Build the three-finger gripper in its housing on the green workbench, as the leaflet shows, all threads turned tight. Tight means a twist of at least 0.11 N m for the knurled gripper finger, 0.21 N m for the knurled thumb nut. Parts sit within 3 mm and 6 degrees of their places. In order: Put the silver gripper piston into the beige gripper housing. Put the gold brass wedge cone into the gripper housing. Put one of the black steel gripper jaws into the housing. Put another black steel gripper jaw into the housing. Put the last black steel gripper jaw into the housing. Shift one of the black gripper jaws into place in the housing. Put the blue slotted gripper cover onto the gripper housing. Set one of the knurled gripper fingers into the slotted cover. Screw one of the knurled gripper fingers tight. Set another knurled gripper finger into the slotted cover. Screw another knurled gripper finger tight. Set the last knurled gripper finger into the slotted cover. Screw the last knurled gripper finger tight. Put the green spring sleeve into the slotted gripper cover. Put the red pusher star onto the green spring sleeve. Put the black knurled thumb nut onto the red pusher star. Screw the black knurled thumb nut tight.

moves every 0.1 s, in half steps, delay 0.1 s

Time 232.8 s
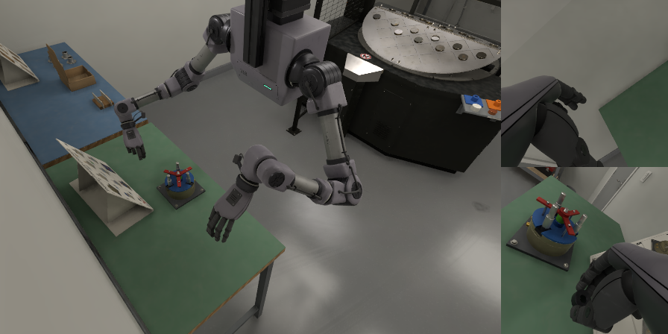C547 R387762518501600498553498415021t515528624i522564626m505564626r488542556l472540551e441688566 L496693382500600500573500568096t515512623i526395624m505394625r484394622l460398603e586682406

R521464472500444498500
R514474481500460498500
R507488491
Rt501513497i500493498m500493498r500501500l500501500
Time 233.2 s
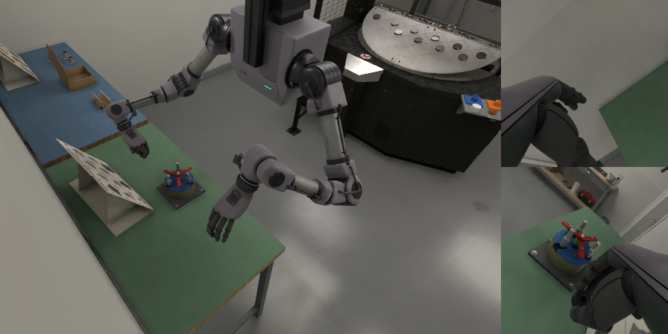C547 R391755513502600498579497439021t515528624i522564626m505564626r488542556l472540551e439689557 L496693382500600500573500568096t515512623i526395624m505394625r484394622l460398603e586682406

Rt501511497i500495498m500494498
hold
hold
R500500500500498500500
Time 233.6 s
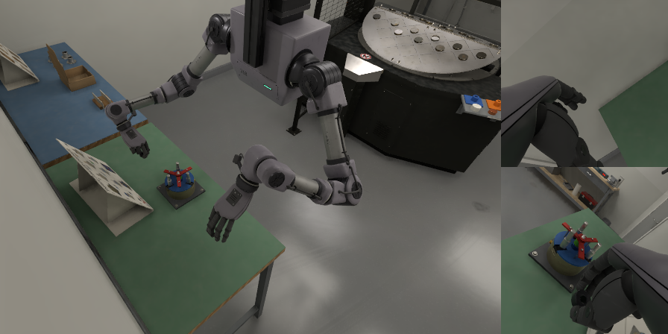C547 R391755513502600498579497439021t515528624i522564625m505564626r488543556l472540551e439689556 L496693382500600500573500568096t515512623i526395624m505394625r484394622l460398603e586682405

R500502498
hold
hold
hold
B499504500
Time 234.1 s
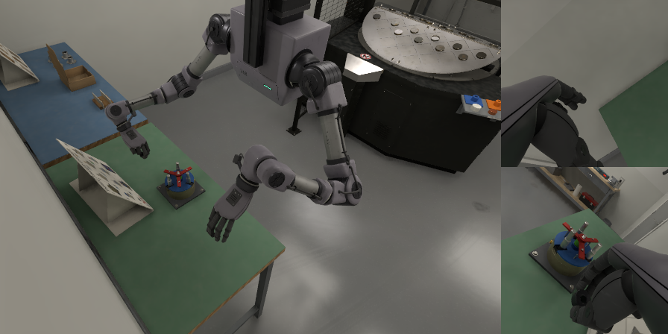C547 R391756512503600499580497440021t515528624i522564625m505564626r488543556l472540551e439689556 L496693382500600500573500568096t515512623i526395624m505394625r484394622l460398603e586682405

B495513500
B489526500
B483539499
B479548499
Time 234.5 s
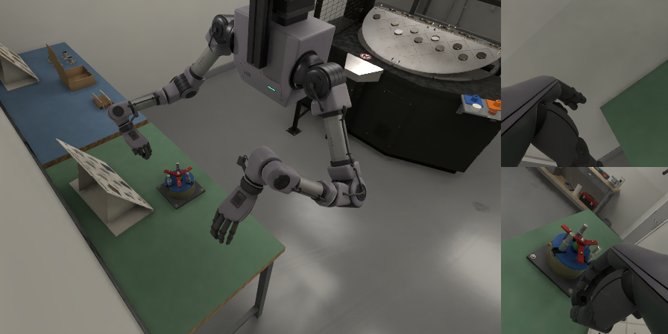C547 R396755510502600499580497440021t515528624i522564625m505564626r488543556l472540551e444689553 L501693380500600500573500568096t515512623i526395624m505394625r484394622l460398603e592682403

B477554499
B477555499
B478552499
B481545500
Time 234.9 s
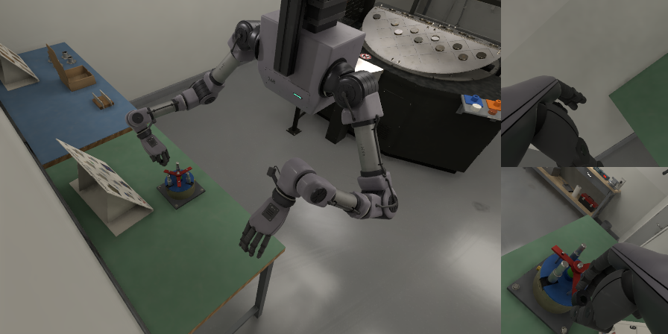C547 R419756500503600498579497439021t515528624i522564625m505564626r488543556l472540551e467689543 L524693370500600500574500568096t515512623i526395624m505394625r484394622l460398603e614682393

B485536500
B490524500
B495511499
hold
